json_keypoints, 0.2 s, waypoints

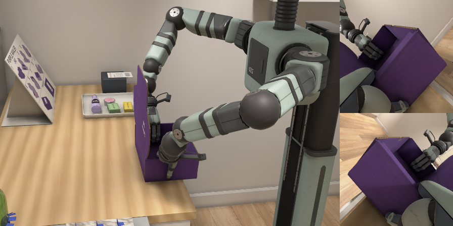R 428 -143 821, -1 10 -99, 1 99 10, 7, tips 12 36 103, 18 55 105, 3 55 104, -11 54 102. L 430 114 823, -1 -11 -99, 2 99 -11, 6, tips 11 -33 104, 18 -51 103, 4 -51 104, -11 -51 102. Base. Camera 701 1271 1530, -21 -90 -39, -98 21 3
{"right": {"points": [429.0, -155.0, 939.9, 428.0, -155.8, 819.2, 428.2, -129.4, 821.9], "thumb": [11.9, 35.5, 102.6], "index": [17.5, 54.6, 104.5], "middle": [3.3, 54.7, 104.1], "ring": [-10.9, 53.6, 102.1]}, "left": {"points": [431.4, 127.5, 942.6, 430.7, 127.2, 822.0, 430.2, 101.7, 824.8], "thumb": [10.8, -32.6, 104.1], "index": [18.0, -50.7, 103.4], "middle": [3.9, -50.9, 103.8], "ring": [-11.4, -50.8, 102.1]}, "base": [0.0, 0.0, 0.000]}

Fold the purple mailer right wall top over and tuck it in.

{"right": {"points": [428.0, -155.5, 930.0, 426.9, -151.3, 809.6, 427.1, -131.4, 812.0], "thumb": [13.3, 40.8, 100.5], "index": [17.5, 54.8, 104.5], "middle": [3.3, 54.3, 104.4], "ring": [-10.7, 52.9, 101.9]}, "left": {"points": [431.1, 125.7, 933.2, 430.2, 121.7, 812.9, 429.8, 101.8, 815.2], "thumb": [11.5, -41.6, 101.4], "index": [18.0, -50.5, 104.0], "middle": [3.4, -51.5, 104.5], "ring": [-11.2, -49.0, 101.3]}, "base": [0.2, 0.0, 0.000]}
